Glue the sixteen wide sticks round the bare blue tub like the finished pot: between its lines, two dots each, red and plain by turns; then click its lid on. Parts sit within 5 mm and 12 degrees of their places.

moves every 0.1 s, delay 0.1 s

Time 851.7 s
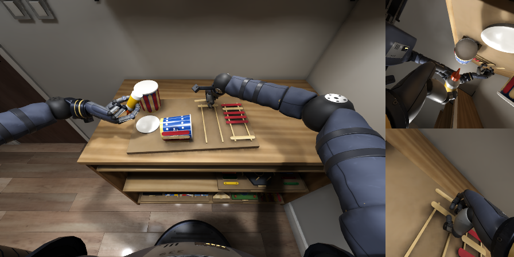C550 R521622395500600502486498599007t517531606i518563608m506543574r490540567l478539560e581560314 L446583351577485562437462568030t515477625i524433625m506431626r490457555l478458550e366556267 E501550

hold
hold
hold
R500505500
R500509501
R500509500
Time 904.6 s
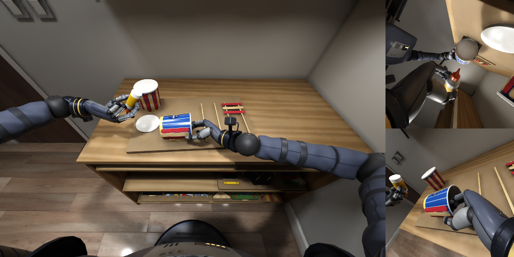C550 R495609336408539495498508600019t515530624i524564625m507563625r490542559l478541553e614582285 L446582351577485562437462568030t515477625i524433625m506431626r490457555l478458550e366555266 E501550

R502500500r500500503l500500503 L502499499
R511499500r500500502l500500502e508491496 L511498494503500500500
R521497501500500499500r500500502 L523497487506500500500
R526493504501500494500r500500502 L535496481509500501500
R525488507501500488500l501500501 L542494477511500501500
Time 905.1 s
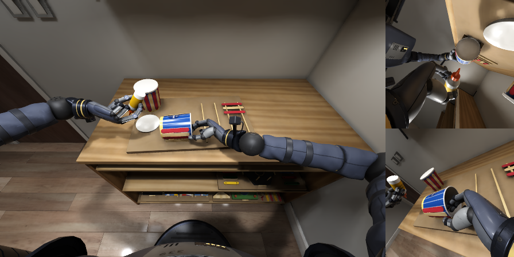C550 R499609336408539495498508600021t515529624i523565625m506565625r490541564l478540558e618578283 L449581349577483562437461567030t515477625i524433625m506431626r490457555l478458550e366556265 E501550

R519485509501500483500r500499501 L545494476512500500500
R513484509501500480500r500499501 L544496477512500500500
R511484509501499479500l500499501e493449515 L545503481510500501500e506505515
R510485509501499480500e491454513 L544510486507500501500e510509522
R508488508501500485500e491467509 L535514492504500500500e510510521
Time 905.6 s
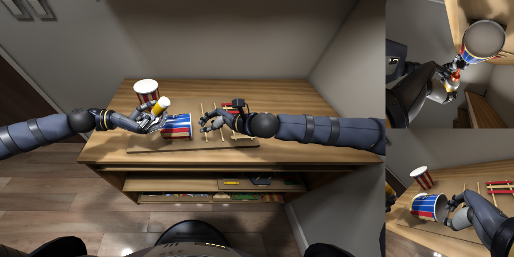C550 R510602341425566496500506600021t515529625i523565625m506565625r490540566l479539559e620554288 L475579336577471557437446556030t515477625i524433625m506431626r490457555l478458550e367558269 E501550

R505492505500500489500 L523514497e510511517
R503496503500500494500 L511508500
L503503500
hold
hold
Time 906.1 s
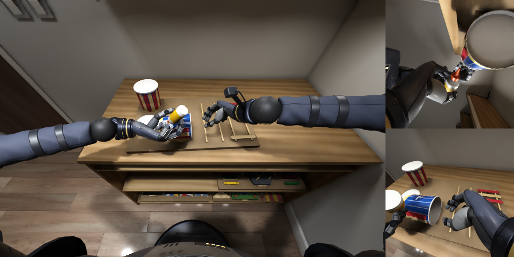C550 R513599343437578497501505600021t515529625i523565625m506565625r490540566l479539560e617543291 L486584334577469556437444554030t515477625i524433625m506431626r490457555l478458550e371562276 E501550

hold
Rt499496501i500506502m500496498
Rt499484502i498519503m499484486
Rt500470501i496531501m499478467 L500499500
Rt501467498i496531497m500484461
Rt501475496i494520495m501497470
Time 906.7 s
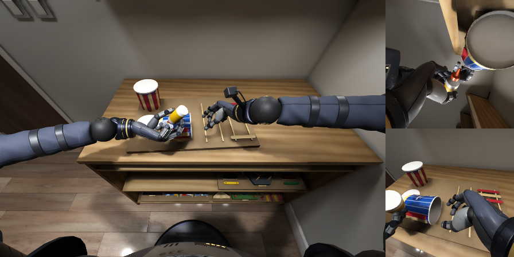C550 R513599343437578497501505600039t514512627i521586628m505548607r490540566l479539560e617544291 L486584334577469556437444554030t515477625i524433625m506431626r490457555l478458550e371562276 E501550

Rm501500485
hold
Rm500500496
hold
hold
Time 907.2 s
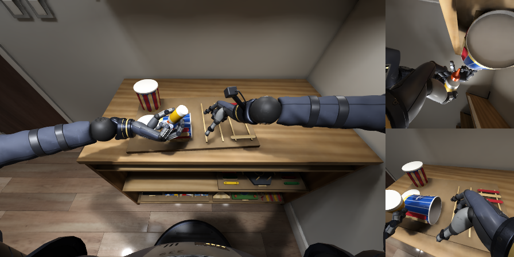C550 R513599343437578497501505600070t515488623i516602625m506543575r490540566l479539560e617544291 L486584334577469556437444554030t515477625i524433625m506431626r490457555l478458550e371562276 E501550

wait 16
R504492502500500497500t500509501i500496500 L500506505
R510487506501499493500t500516501i500488500 L500512510500501501500
R521496513502498486500t500515499 L499512509
R530510519502498479500t500512493i500494497 L499510506500500500500
R534516522502497476500t500512485i499491486
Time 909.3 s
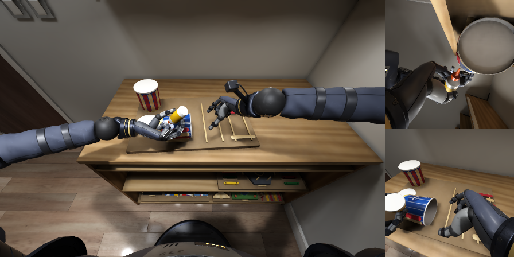C550 R519597346446584497500503600050t516502624i516590626m506544574r490540566l479539560e616538290 L486588337577470556438443555030t515477625i524433625m506431626r490457555l478458550e372564278 E501550

R535517522502497476500t500510485i500489483e488484507
R535518521502497476500t501511490i501490486e488487508 L500496498
R533517520502497477500t501511496i502491495 L504492496
R526514517502498481500t501510498i501490499 L516492497
R519510512502499487500t501509499i501489500 L528494499
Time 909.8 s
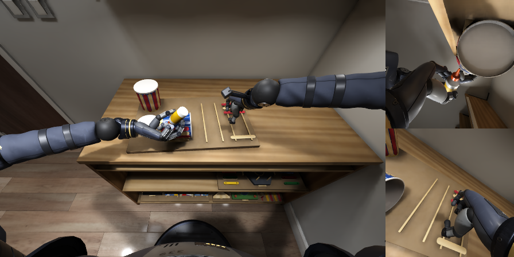C550 R539607358488599498495501600024t517521607i516575608m506544574r490540566l479539560e611532294 L486588337577469556438444555030t515477625i524433625m506431626r490457555l478458550e373564278 E501550

R510505506501499493500i501495500 L534497501
Ri501496500 L533499502
R500499500t499495500i500498499 L519503502
Rt500498499i501494498m500500499r500500499l500501499 L504507503
Rt500502500i500499500m500500501r499500500
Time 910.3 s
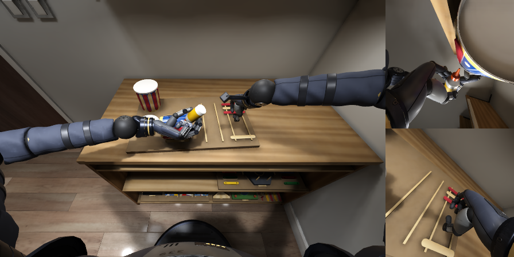C550 R544610361500600500494500600011t517528606i518564608m506543574r490540566l479539560e609531295 L501587338577469556438444555030t515477625i524433625m506431626r490457555l478458550e380568288 E501550

Rm500500501r500500501
Rt500500501i499500500r500500501l501500500 L501496498
Rt500503499i500496498m500500498r500500498l501500499 L502492497499500500500
Rt500501500i500499500m500501500r500500499l500499500 L501490504495500500500
Ri500501501m500500501l500499501 L499489512491500500500
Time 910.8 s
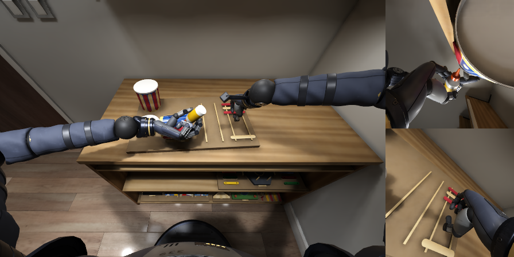C550 R544610362500600500494500600008t517530606i518562607m506543574r490540566l479540559e609531295 L501587338577470556438444555030t515477625i524433625m506431626r490457555l478458550e380567288 E501550

Rm500500501r500500501 L498492517489500499500
L499497517489500499500
L499503511493500500500
L498507504
hold
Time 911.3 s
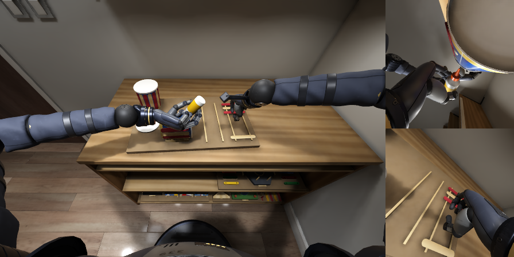C550 R544610361500600500494500600008t517531606i518563608m506543574r490540566l479539560e609531295 L500584345577479560438454564030t515477625i524433625m506431626r490457555l478458550e382562292 E501550

hold
L501496499
L500492499
L487493498
L472498498
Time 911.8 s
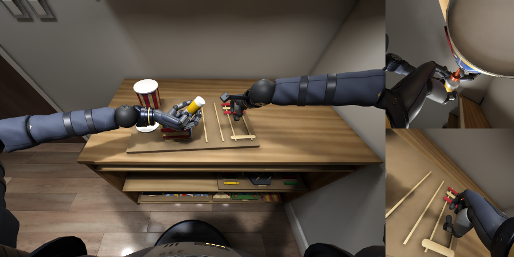C550 R544610362500600500494500600008t517531606i518563608m506543574r490540566l479539560e609531295 L500584345577479560438454564030t515477625i524433625m506431626r490457555l478458550e382561292 E501550

L465502498e483492479
L468505499
L480507500
L493509501
L499506501
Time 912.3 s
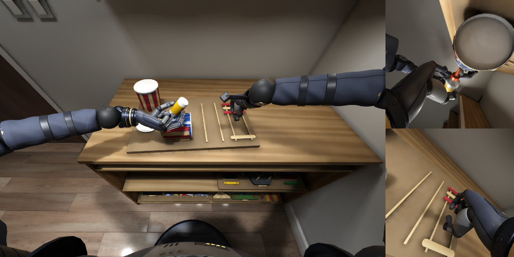C550 R544609362500600500494500600008t517531606i518563608m506543574r490540566l479539560e609531295 L485586344577479561438454564030t515477625i524433625m506431626r490457555l478458550e375559283 E501550

L501501500
L501495499
L502492498
L501494499
hold
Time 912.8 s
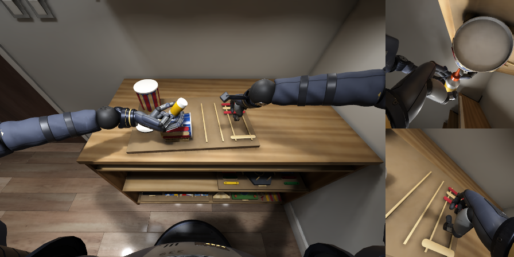C550 R544610362500600500494500600008t517531606i518563608m506543574r490540566l479539560e609531295 L485586344577479561438454564030t515477625i524433625m506431626r490457555l478458550e374559282 E501550

L500500500
hold
L500499501499500500500
L500497509495500499500
L499496517490500499500
L499498521487500499500
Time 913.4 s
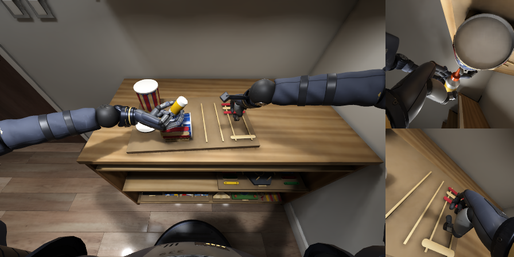C550 R544609362500600500494500600008t517531606i518563608m506543574r490540566l479539560e609531296 L485584346577481561437457565030t515477625i524433625m506431626r490457555l478458550e375558283 E501550

L499502519488500499500
L499506511493500500500
L498508502497500500500
L498506499
L499501499
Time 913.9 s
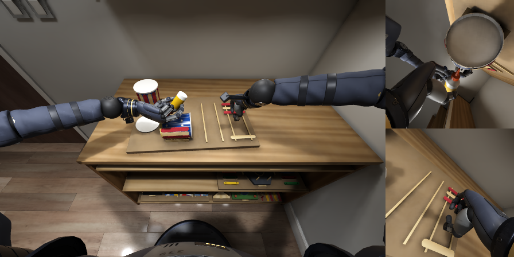C550 R544610361500600500494500600008t517531606i518563608m506543574r490540566l479539560e609531295 L484587353577491563437469571030t515477625i524433625m506431626r490457555l478458550e378557288 E501550

L501495501
L504492502
L516492502
L528493502
L534496502
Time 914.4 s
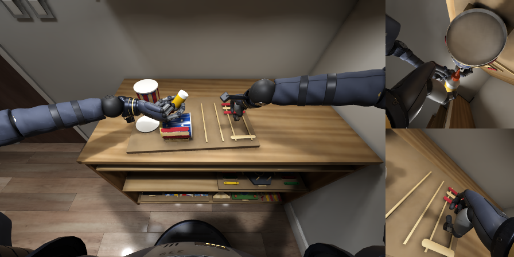C550 R544610362500600500494500600008t517531606i518563608m506543574r490540566l479539560e609531295 L487585354577490563437469571030t515477625i524433625m506431626r490457555l478458550e379556290 E501550

L532500501
L519504499
L505507498
hold
Le501498501
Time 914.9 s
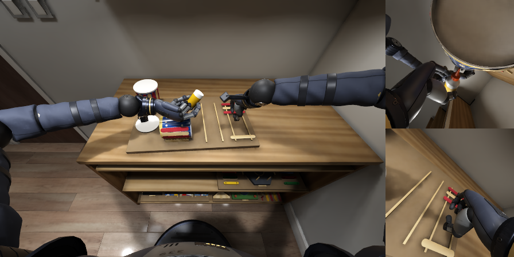C550 R544610362500600500494500600008t517531606i518563608m506543574r490540566l479539560e609531295 L499585354577491564437469571030t515477625i524433625m506431626r490457555l478458550e385559296 E501550

L500500500
hold
hold
hold
R500500500
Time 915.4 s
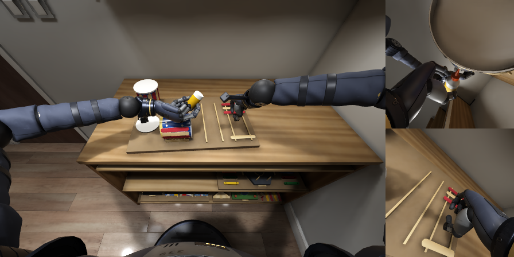C550 R544610362500600500494500600008t517531606i518563608m506543574r490540566l479539560e609531295 L499586354577490563437469571030t515477625i524433625m506431626r490457555l478458550e386558296 E501550

L501496500
L501492503
L500494510495500500500
L499499516490500500500
L500505517489500499500
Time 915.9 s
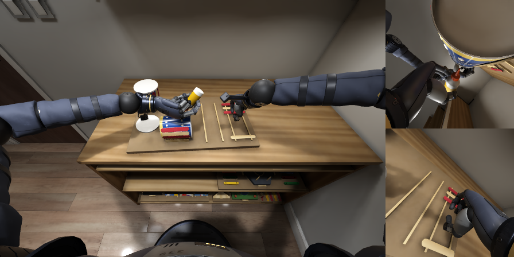C550 R544610362500600500494500600008t517531606i518563608m506543574r490540566l479539560e609531296 L499584356577492564437471572030t515477625i524433625m506431626r490457555l478458550e387557297 E501550

L500508514490500499500
L499509506493500500500
L498508499
L499505497
hold
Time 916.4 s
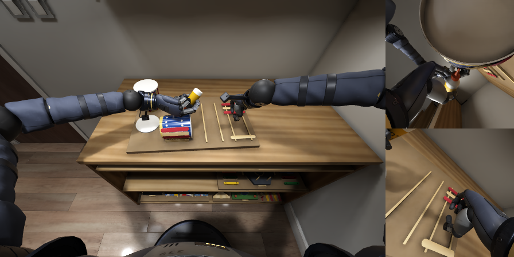C550 R544610362500600500494500600008t517531606i518563608m506543574r490540566l479539560e609531295 L499588361577501564437482576030t515477625i524433625m506431626r490457555l478458550e390556300 E501550

L501496502
L499493504
L487494502
L472498499
L465502497e482497483
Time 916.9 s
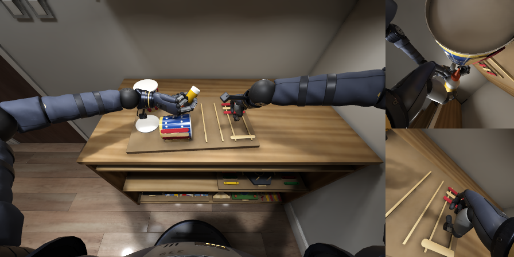C550 R544610362500600500494500600008t517531606i518563608m506543574r490540566l479539560e609531295 L497587362577501564437482576030t515477625i524433625m506431626r490457555l478458550e389555299 E501550

L467504496e484497484
L480506496e491500491
Re499499500 L494507495
L500505497
L501501499
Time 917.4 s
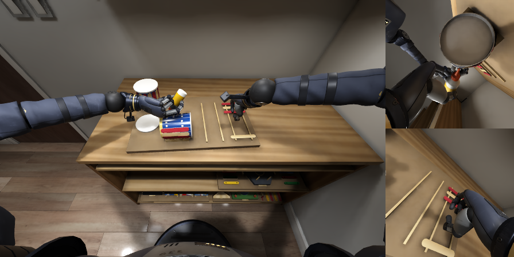C550 R544609362500600500494500600008t517531606i518563608m506543574r490540566l479539560e609531295 L484589360577501564437482576030t515477625i524433625m506431626r490457555l478458550e382555293 E501550

L501497502
L500491504
L494484502
L486479499
L472478494503500500500
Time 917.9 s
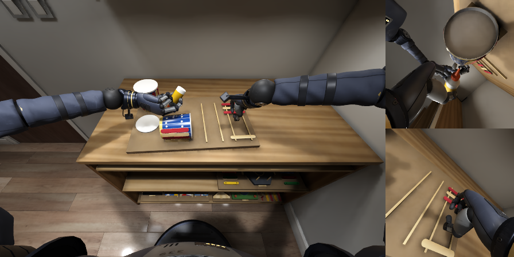C550 R544610362500600500494500600008t517531606i518563608m506543574r490540566l479539560e609531295 L482585361577501564437482576030t515477625i524433625m506431626r490457555l478458550e382553292 E501550

R500500498 L460483490506500500500
R504501490501499500500 L454493488509500500500
R510502481501498500500 L453502486511500500500
R516503471501497500500e526510477 L454506485512500501500
R520505465501496500500e530516471 L457507486511500501500
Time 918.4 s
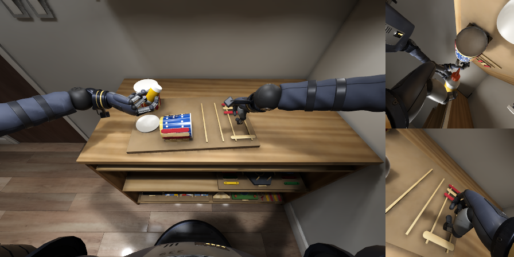C550 R548610356500600501492499600008t517531606i518563608m506543574r490540566l479539560e613532292 L460580355577492564437471572030t515477625i524433625m506431626r490457555l478458550e372552278 E501550

R519513466501496500500 L465505489508500500500
R515521473501496500500 L475504493506500500500
R508523485 L487502497
R503520495
R500511500
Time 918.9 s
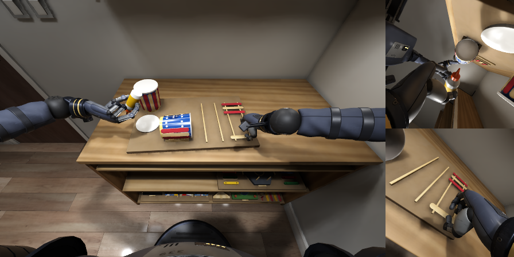C550 R555619343500600503486497599008t517531606i518563608m506543574r490540566l479539560e624540281 L445582350577485563437462568030t515477625i524433625m506431626r490457555l478458550e366553267 E501550

R500504500e501505500
hold
hold
hold
hold
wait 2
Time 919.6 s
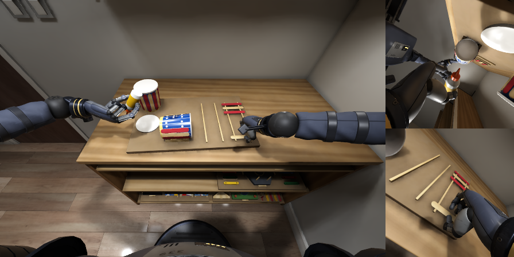C550 R555621342500600503486497599008t517531606i518563608m506543574r490540566l479539560e625543281 L446582350577485563437462568030t515477625i524433625m506431626r490457555l478458550e366553267 E501550

R500504500
R499508501
R499508501 L500500500
R500505500
hold
hold
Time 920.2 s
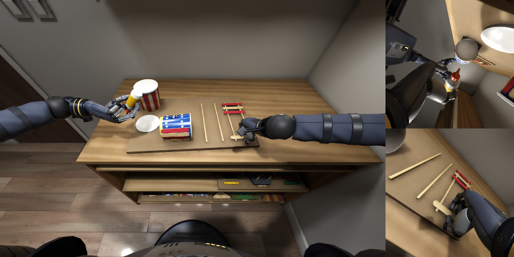C550 R555624343500600503486497599008t517531606i518563608m506543574r490540566l479539560e624544282 L446582350577485563437462568030t515477625i524433625m506431626r490457555l478458550e366553267 E501550

Rt500504500i500496500
Rt500505500i500495500
Ri500495500
Ri501495500
Rt500502500i501495500
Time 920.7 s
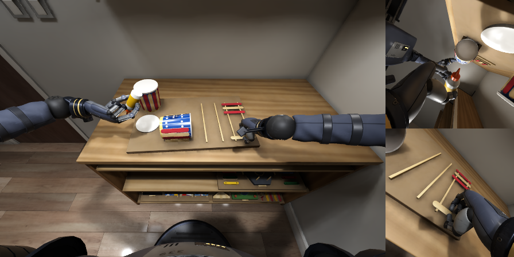C550 R555624343500600503486497599001t517535606i518559608m506543574r490540566l479539560e624544282 L446582350577485563437462568030t515477625i524433625m506431626r490457555l478458550e366553267 E501550

Ri501494499
Rt500502500
Rt500503500
Rt500504500
Rt500504500i500499500
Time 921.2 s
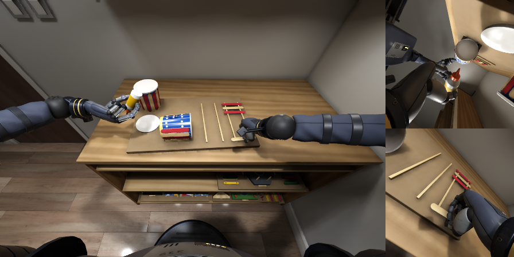C550 R555624343500600503486497599000t517538606i519552608m506543574r490540566l479539560e624544282 L446582350577485563437462568030t515477625i524433625m506431626r490457555l478458550e366553267 E501550

R500498500t501502500i499500500
R499488500t501502498i501497498m500500499r500500499l500501499
R495475500501500500500t501504497i501494497m500500497r500500497l501500497
R483466499503500500500m500500497l501500497
R472463498505500499500m500500497r500500497l501500497e488482513
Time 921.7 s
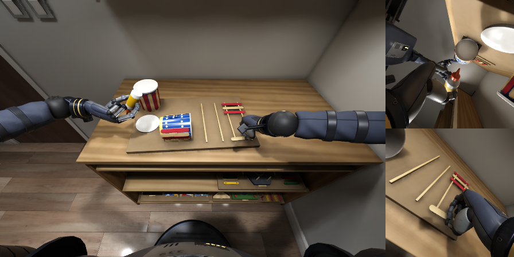C550 R554619343500600503486497599000t518540606i520551607m506543573r490540565l479539558e624542281 L446582350577485563437462568030t515477625i524433625m506431626r490457555l478458550e366553267 E501550

R465463499506500499500m500500497r500500497l501500497e481480520
R461465499506501499500m500500497r500500497e477481524
R459469498507501500500m500500497r500500497l500500498e472482526
R458472498508501500500t500503499i500498499m500500497r500501497l500500498e467483527
R454480498509501499500t500502499r500501498l500501499e458487532
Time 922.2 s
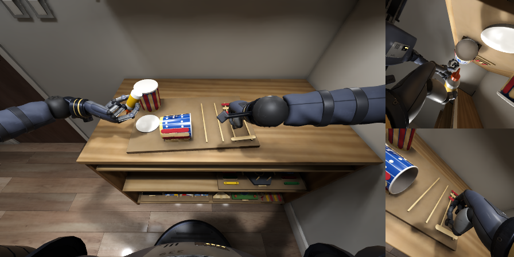C550 R535599342501599515487486598000t518540606i519551607m506543568r490540560l479539554e614533291 L446582350577485563437462568030t515477625i524433625m506431626r490457555l478458550e366553267 E501550

R450488497511501499500i500499499m500501499r500502500e451493535
R449496496512501499500t500501499m500501501l500501501e444497534
R449501496512501499500r499501501e439501531
R448504495511501500500m500500502l500500501e436506527
R449506494511501500500r500500501e436511522
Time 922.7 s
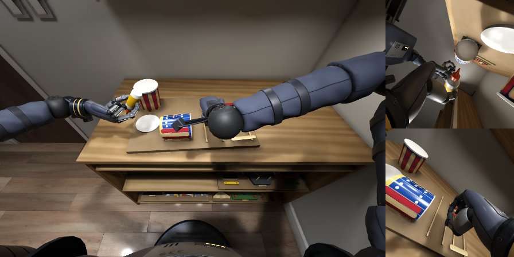C550 R509593341503594534489466593000t517539606i519551607m506544567r490542559l479540554e586529309 L446582350577485563437462568030t515477625i524433625m506431626r490457555l478458550e366553267 E501550

R450509493511501499500e434514516
R454512493510501499500e439516510
R468515498507500500500e456515504
R484516503504500500500
R495510503502500500500
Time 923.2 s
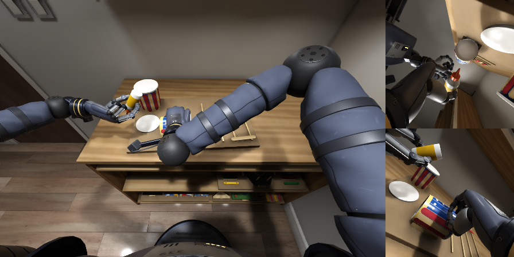C550 R484599340505586550490450586000t517539606i519551607m506544568r490541560l479540554e555536317 L446582350577485563437462568030t515477625i524433625m506431626r490457555l478458550e367553267 E501550

R500504501
hold
R500500500
hold
hold
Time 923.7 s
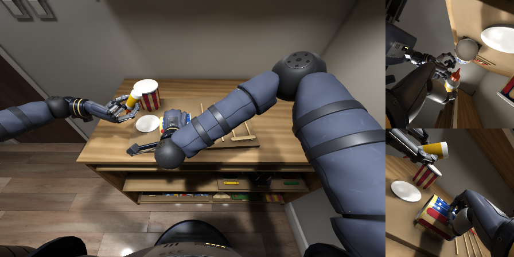C550 R482602341505585552490449585000t517539606i519551607m506544568r490541560l479540554e552538317 L446582350577485563437462568030t515477625i524433625m506431626r490457555l478458550e366553267 E501550

hold
R509493500498499500500i500500499m500500501r500500501l500500501
R520487500496499500500t500497500i499505500m500500502r500500502l500500502
R535491501493499501500t500492502i499510501m500501503r500498503l501498503e542486495
R547498502491498501500t500491501i498511501m500501503r500498504l501498503e557488491
R552502502489497500500t500494500m500500502e565491486
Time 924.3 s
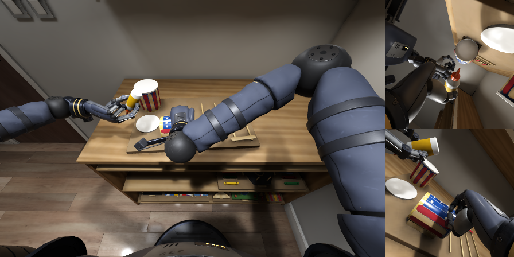C550 R491598341504588547489454588000t517536606i519557608m507544570r490541562l479539556e563534316 L446582350577485563437462568030t515477625i524433625m506431626r490457555l478458550e367553267 E501550

R553503501489497500500m500500502l500500501e567494480
R553502501489497500500i500501500r500501501l500501501e565495473
R552502501489498501500m500500502e563495467
R552502502489498501500l500501501e557496462
R552502502489497500500m500499501e555497457
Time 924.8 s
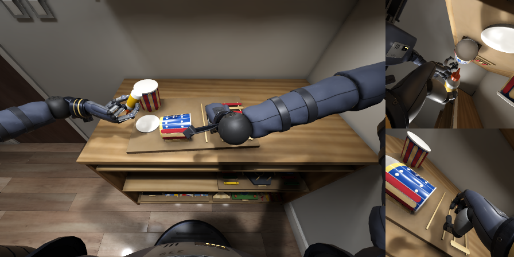C550 R519600341501596528485472595009t517531606i518564608m507545573r490540566l479539559e598531303 L446582350577485563437462568030t515477625i524433625m506431626r490457555l478458550e366553267 E501550

R553503502489497500500e548501455
R553504502489498500500e542503455
R551507502490498500500
R545513502491498500500i500499500e528517466
R528528501494499500500e515523485
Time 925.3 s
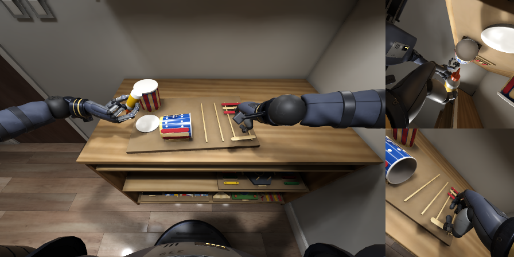C550 R545602341500600510480490598009t517530606i518564608m507544574r490540566l479539560e623532280 L446582350577485563437462568030t515477625i524433625m506431626r490457555l478458550e366553267 E501550

R511542501e504522502
R502540501e499517508
R499528500
R499514499500500500500
R500504499
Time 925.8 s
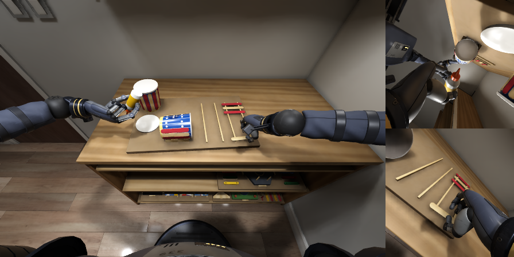C550 R555620341500600503479497598008t517530606i518563608m507544574r490540566l479539560e626542278 L446582350577485563437462568030t515477625i524433625m506431626r490457555l478458550e366553267 E501550

hold
hold
hold
hold
hold
R499505500
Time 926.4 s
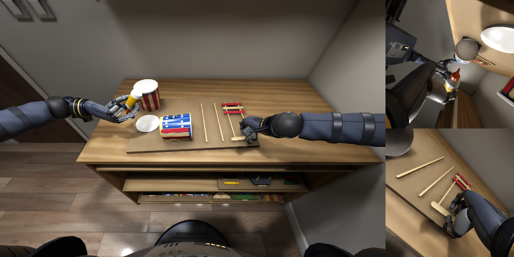C550 R555621341499600503479497598008t517530607i518563608m507544574r490540566l479539560e626543279 L446582350577485563437462568030t515477625i524433625m506431626r490457555l478458550e366553267 E501550

R499510500
R500509500
R500505500
hold
hold
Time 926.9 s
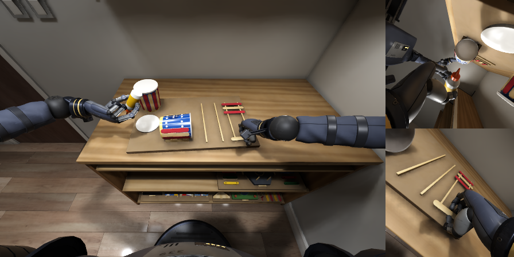C550 R555624341499600502479498598008t517530606i518563608m507544574r490540566l479539560e626544280 L446582350577485563437462568030t515477625i524433625m506431626r490457555l478458550e366553267 E501550

Rt500504500i500495500
Rt501505500i501494500
Ri501494500
Rt500499499i500498499
Rt500502498i500496497m500500499r500500499l500500499
Rt500504497i501495496m500500497r500500497l501500497
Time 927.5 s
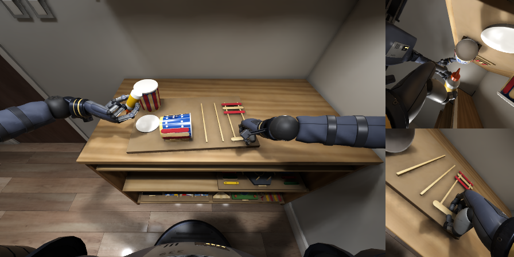C550 R555624341499600503479497598005t517532607i518560609m507544574r490540566l479539560e626544280 L446582350577485563437462568030t515477625i524433625m506431626r490457555l478458550e366553267 E501550

R500498500
R499487500t501505498m500500497r500500497l501500497
R495475500501500499500i501494498m500500497r500500497
R483467500503500499500t500505497m500500497l500500498e494483506
R471463500505501500500m500500497r500500497l500500498e488481514
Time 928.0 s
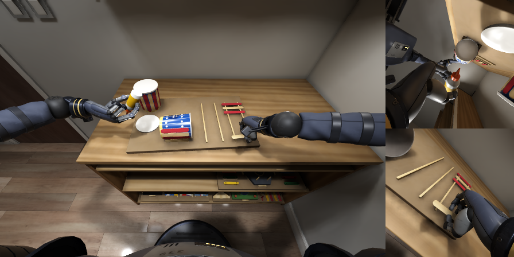C550 R554619341500600503479497598005t518532607i518560608m507544570r491540562l479539556e626542279 L446582350577485563437462568030t515477625i524433625m506431626r490457555l478458550e366553267 E501550

R465463500506501500500e481482520
R462465499506501500500i501494497m500500497r499501497l500501498e477481523
R460468499507502500500
R458472499508502500500m500500497l500501498
R454480499509502499500
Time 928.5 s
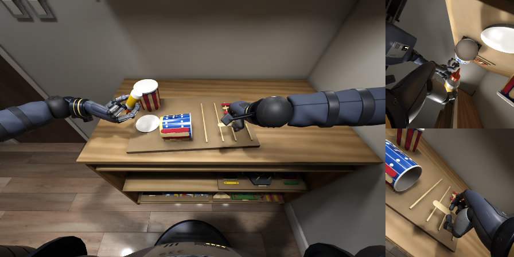C550 R535600342500599514481486597005t518532607i518560609m507544565r490541558l479540553e615532290 L446582350577485563437462568030t515477625i524433625m506431626r490457555l478458550e366553267 E501550

R450488498511502499500m500501498r500501499l500501499e450491537
R448496498512503500500e442496537
R448501497512503500500e437502534
R449504496511503500500r500501499e434506528
R449506494511503500500e432510523
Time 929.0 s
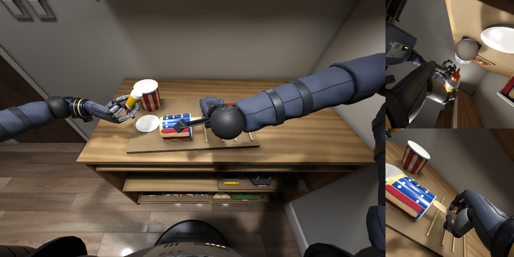C550 R511594341502595532485469594005t518532607i518560609m507545563r490542557l478541551e587529309 L446582350577485563437462568030t515477625i524433625m506431626r490457555l478458550e366553267 E501550

R450509493511502499500e432514517
R453512493511502499500e437516511
R468515498508501500500e456516505
R484516503504501500500e476513502
R495510504
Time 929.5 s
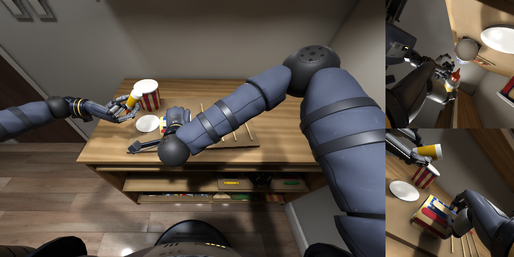C550 R484599339505586551489450586005t518532607i518560609m507545562r490542556l478541551e555536317 L446582350577485563437462568030t515477625i524433625m506431626r490457555l478458550e367553267 E501550

hold
hold
hold
hold
hold
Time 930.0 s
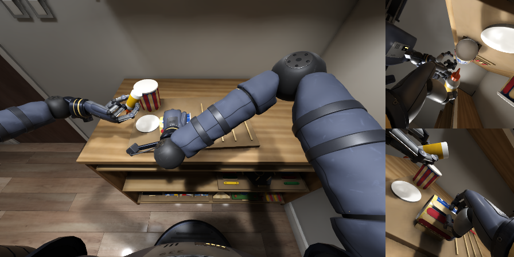C550 R482601341505585552490449585005t518532607i518560609m507545562r490542556l478541551e552538317 L446582350577485563437462568030t515477625i524433625m506431626r490457555l478458550e366553267 E501550

R501501500502496500500
R501503500503493500500
R501503501502495500500
R501503502501498500500
R500503502
